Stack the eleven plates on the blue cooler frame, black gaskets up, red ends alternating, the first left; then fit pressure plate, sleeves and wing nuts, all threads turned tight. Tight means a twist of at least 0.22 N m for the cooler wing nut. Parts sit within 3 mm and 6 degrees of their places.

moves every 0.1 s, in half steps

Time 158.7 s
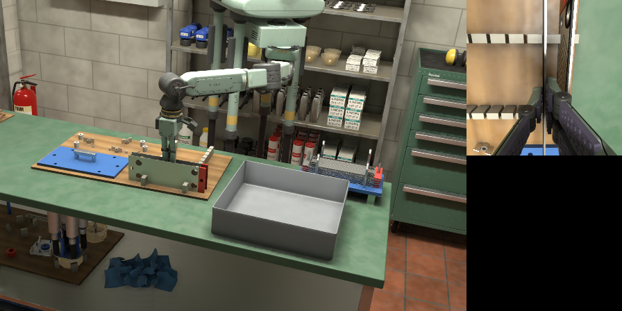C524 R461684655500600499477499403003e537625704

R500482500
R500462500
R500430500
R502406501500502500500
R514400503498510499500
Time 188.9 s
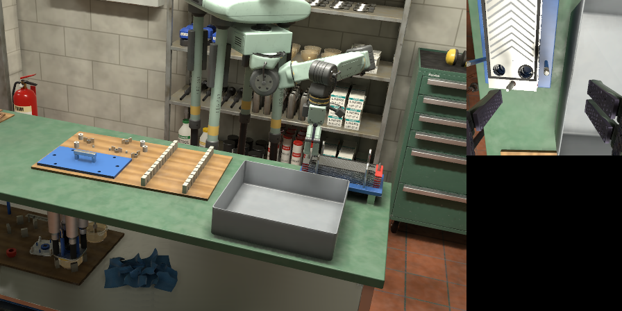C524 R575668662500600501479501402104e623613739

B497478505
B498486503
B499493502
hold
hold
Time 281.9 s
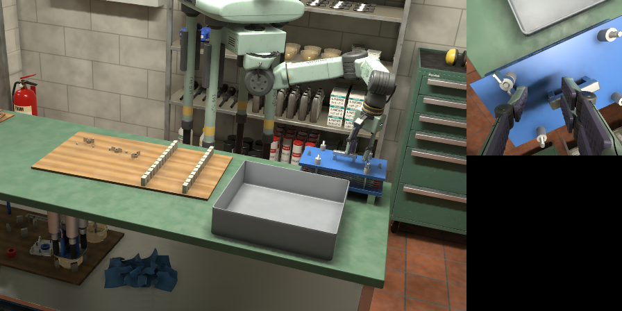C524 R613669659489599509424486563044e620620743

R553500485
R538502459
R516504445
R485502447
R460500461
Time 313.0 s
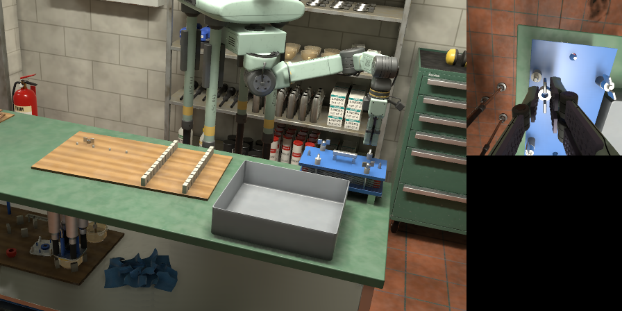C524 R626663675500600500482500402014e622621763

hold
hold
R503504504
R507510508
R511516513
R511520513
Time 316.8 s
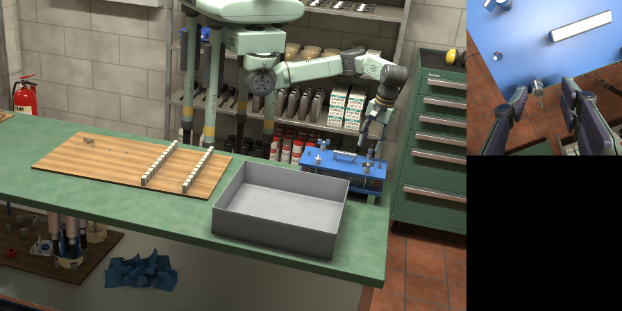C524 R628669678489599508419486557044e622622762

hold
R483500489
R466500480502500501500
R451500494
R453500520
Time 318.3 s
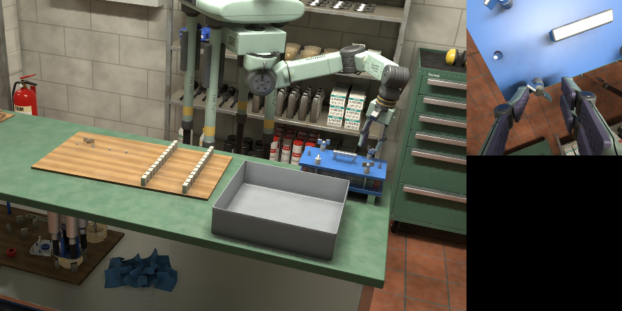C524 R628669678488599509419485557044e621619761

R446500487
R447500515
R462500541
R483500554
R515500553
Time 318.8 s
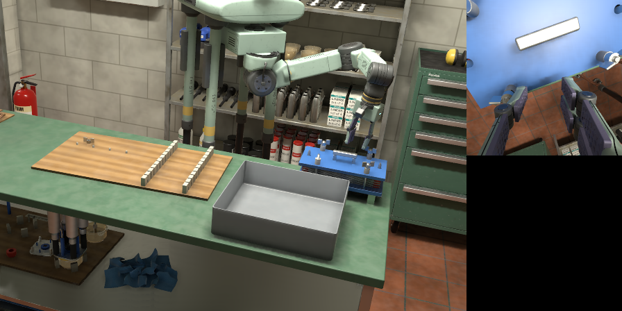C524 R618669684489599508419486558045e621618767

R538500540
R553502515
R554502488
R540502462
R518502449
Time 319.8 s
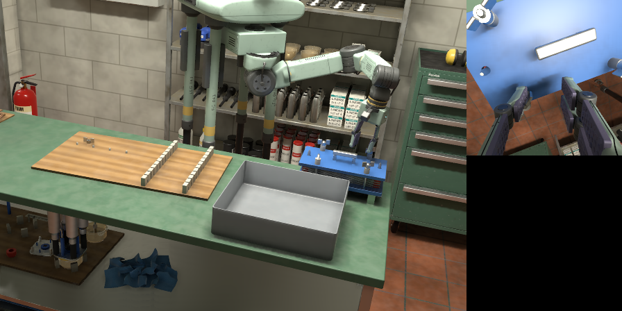C524 R621670677489599509419486557045e621619761

R477500551
R507500556
R532500546
R551500523
R556500496
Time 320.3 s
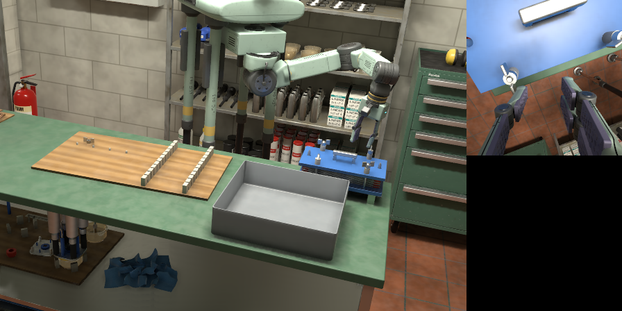C524 R625669687488599508419486557044e621619772

R545502467
R526502451
R496502444
R471502453
R452500479
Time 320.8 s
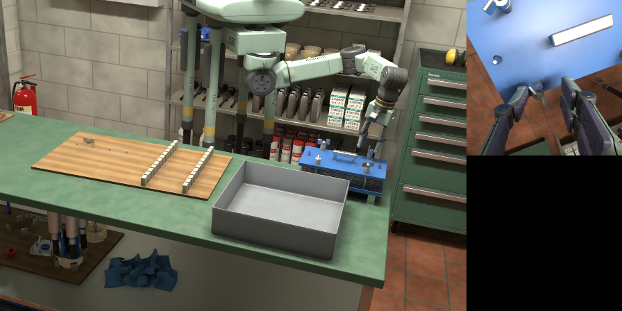C524 R626670676488599509419485557044e622620761

R451498503
R468490513498500499500
R489480508498500499500
R514478503495500493500
R536482501490500488500
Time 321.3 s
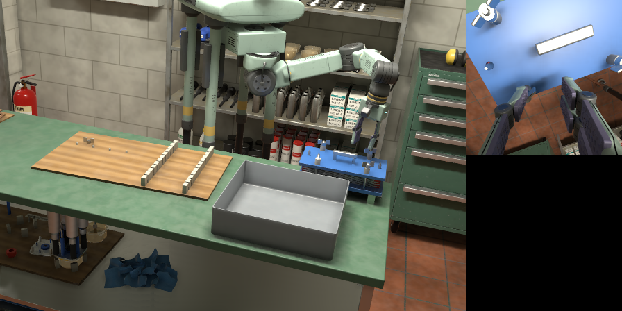C524 R623667678492600506419490558044e621618763

R543488500490500485500
R538492500491500486500
R523496499494500490500
hold
hold
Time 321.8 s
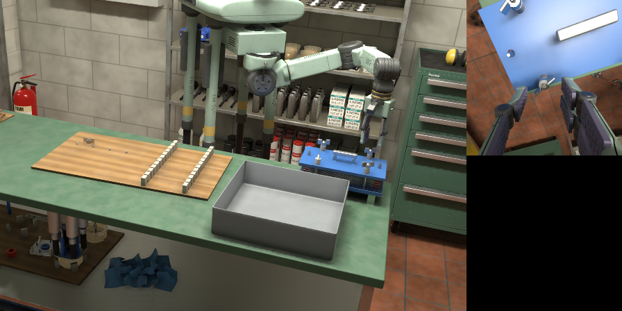C524 R629665678500600501418500558044e620616767

R500500500
R497500501500500500485
R478500504500502500500
R453500507500506500500
R415500511499512502500
R384500513499516502500
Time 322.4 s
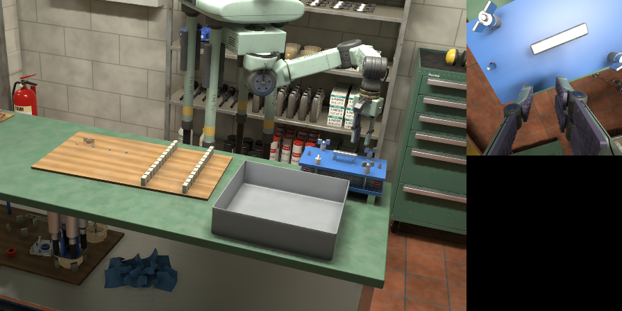C524 R617665679500600500422500562029e620616769

R364502505500518500500
R356502489500520500500
R360502462499522502500
R364500444501522503500
R364500437501522503500e489488383
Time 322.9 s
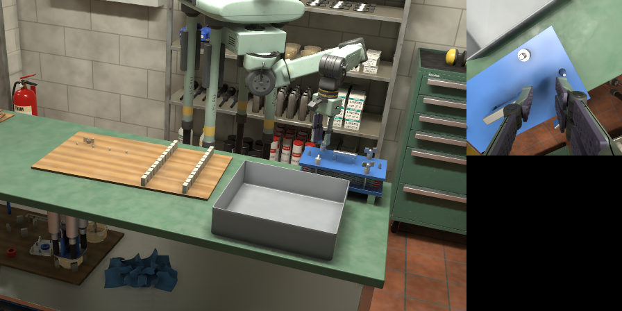C524 R582665672501600500435500576029e619612757

R359500441499520502500e488508374
R355500453499518502500e480510376
R349500461499516502500e464494379
R355502471499514502500e456502382
R353502479499514502500e450512381
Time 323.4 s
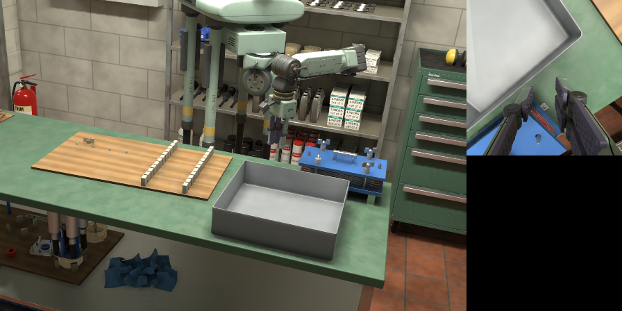C524 R548666662500600500446500584029e612611725

R353504495499514502500e441504389
R354504511499514502500e431488404
R353504526499514502500e425508402
R351508534499512502500e416514401
R356510537502512501500e406502412
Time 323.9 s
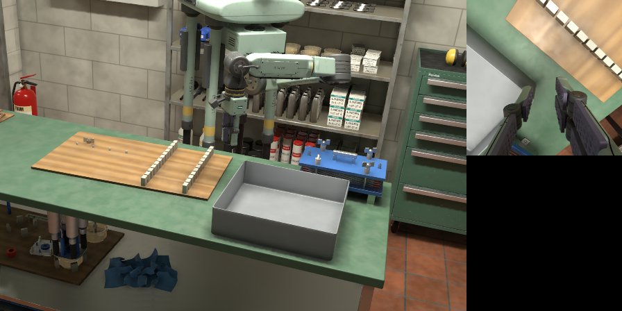C524 R506667666500600500457500590029e594613698

R357508544500514500500e395492420
R364508557499514502500e394516423
R368508570499514502500e389516432
R377510582501516503500
R382508591501516503500
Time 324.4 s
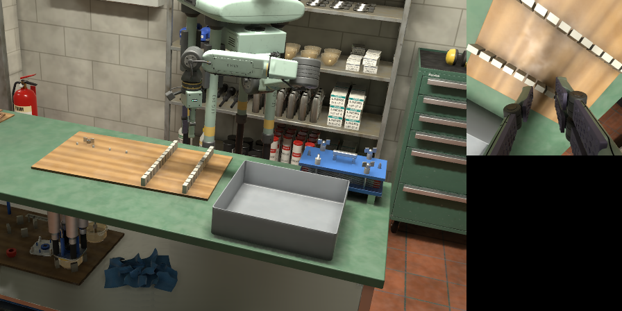C524 R472669683500600500470500595029e565613680

R385510597499518502500e373506462
R389512598500518500500e367524466
R391514599502522501500e362522479
R388514597501522503500
R380512581501522503500
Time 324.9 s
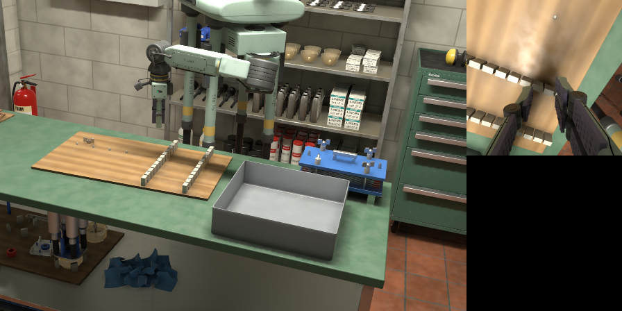C524 R443673708500600499487501599029e530615673

R370514562502522501500
R359514543502522501500
R357516531499520502500
R356522523498518504500
R359528523498518504500
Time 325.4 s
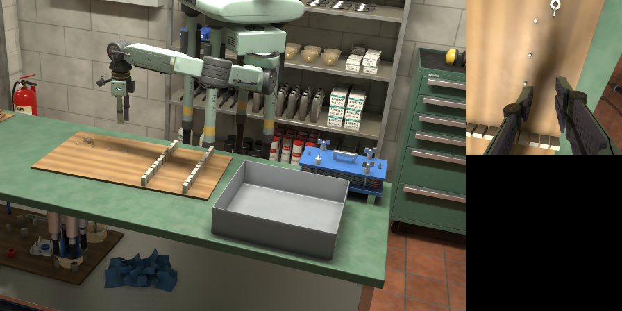C524 R411676718501600500503500600029e493618683

R364536521501518503500
R375542518501516503500
R396546513498514504500
R418546509498510504500
R452538502498506504500
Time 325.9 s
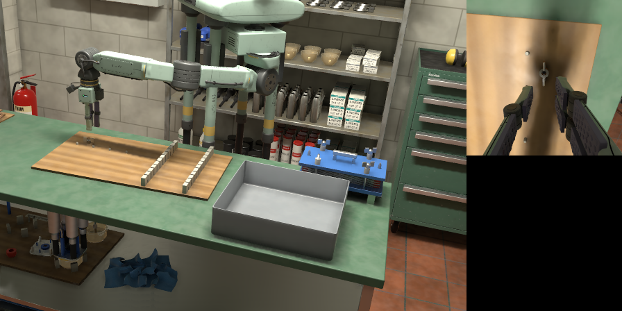C524 R380688724501600500517500599029e468627699

R477530497
R492516494
R498504495
hold
hold
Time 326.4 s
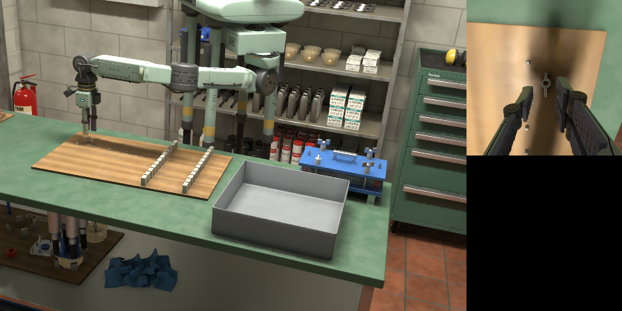C524 R379691723500600499517501598029e466630701

hold
hold
R500512500
R501524503
R503538504
R503544504501500498500
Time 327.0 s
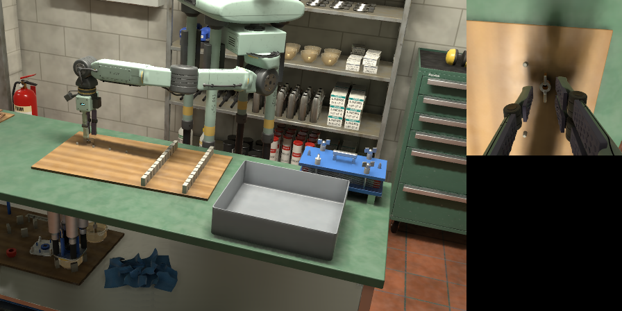C524 R379696724500600499517501598029e466632701

R501542503
R497528501
R500514500
hold
R500500500
hold
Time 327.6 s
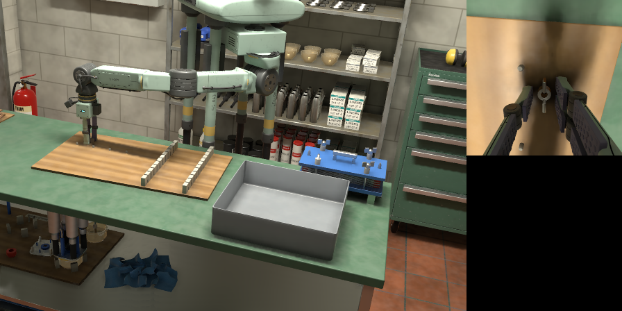C524 R379702724500600500517500598029e466635701

R500500500502500501480
hold
R500500500500500500500
hold
R500500500
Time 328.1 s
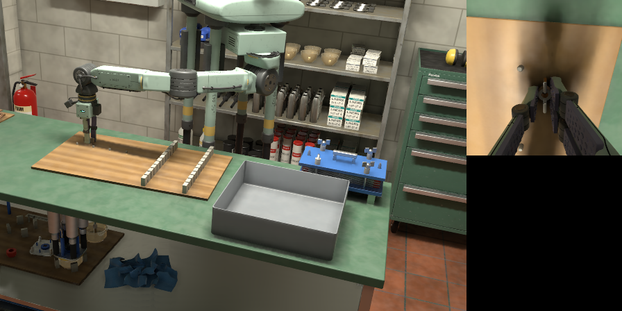C524 R379702724500600500517500598015e466635701

hold
R501500498500500500494
R500500500500500500504
R500490500
R500470500
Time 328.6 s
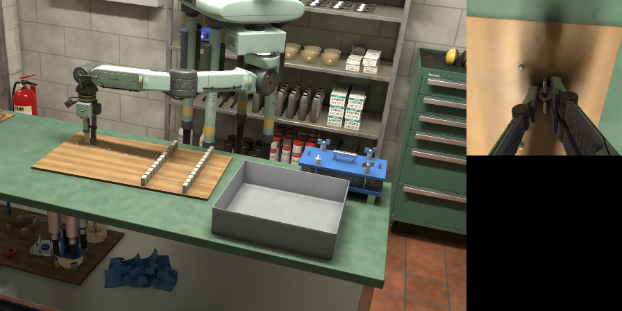C524 R379700724500600500517500598014e466635701

R500454500
R500450500
R500464500
R500480500
hold
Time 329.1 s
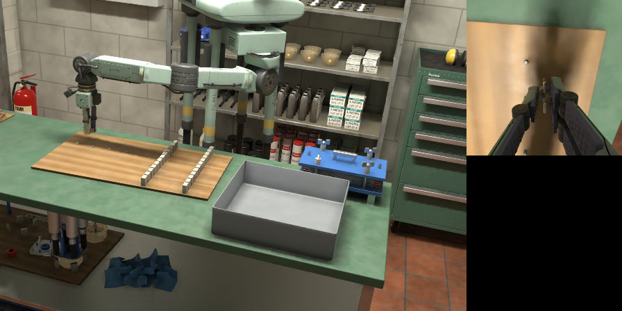C524 R379692724500600500517500598014e466630701

hold
hold
R516490495500494500500
R538476488500486500500
R569454477500474500500
R594440468500464500500
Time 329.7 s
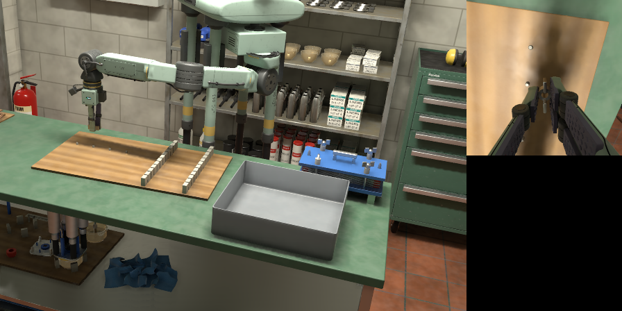C524 R386687721500600500508500600014e473626695

R613438462501458498500
R626442458501454498500
R633458458501450498500
R633474458502450496500
R640482454502446496500e636476457
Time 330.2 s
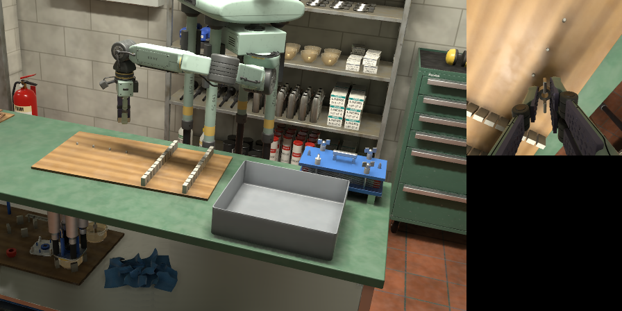C524 R417674711499600499468500595014e503614680

R642484453502446496500e640496461
R641486452501446498500e639516468
R637488446501446498500
R630488433501446498500
R621486421502444496500
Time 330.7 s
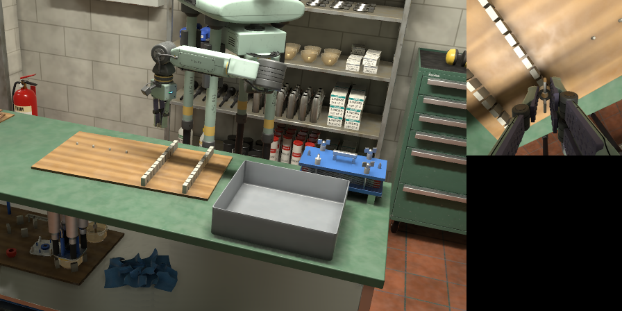C524 R452671698499600499428500570014e540614674

R613486411501444498500
R609486406501446498500e621502528
R614486409501450498500e616504537
R619488416501452498500e613508544
R627490422498452499500
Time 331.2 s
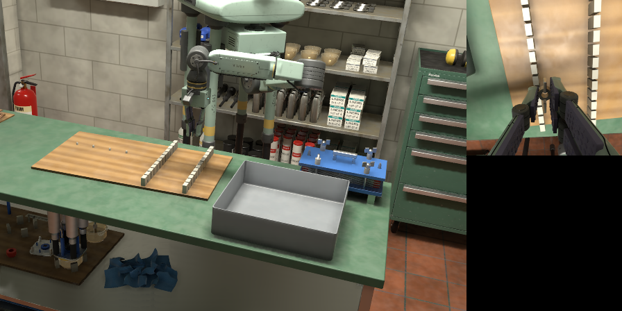C524 R482667675499600500405499530014e572615682

R629488432498454499500
R633488446499456497500
R636488457501456498500
R641490464501456498500
R646488473500454500500e581492595
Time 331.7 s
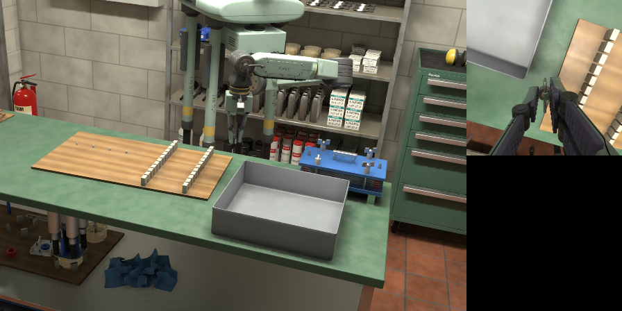C524 R513665663499600500400499494014e598616701

R643488486501454498500
R646488494499452497500
R645488500501452498500
R640488502500450500500
R639488499500448500500
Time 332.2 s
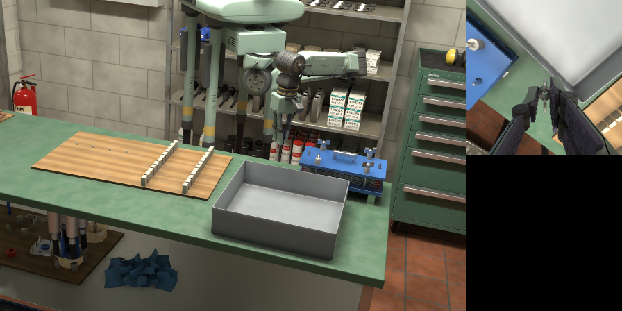C524 R554661661499600500414499449014e614615727

R629490496501450498500
R608502494501458498500e517506550
R578512494499468497500e513512532
R546520495499482497500
R518518496
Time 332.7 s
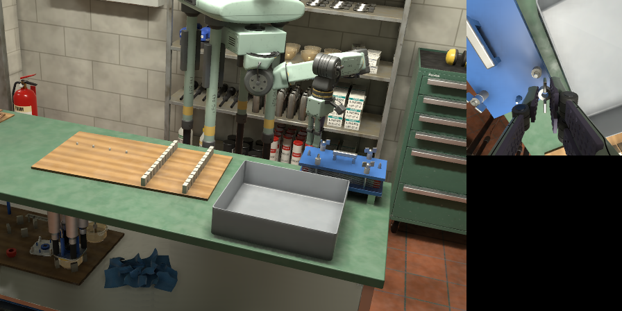C524 R578662660499600500434499424014e619617739

R505514498500498500500
R500504500
R499500502500500500500
hold
R498500499
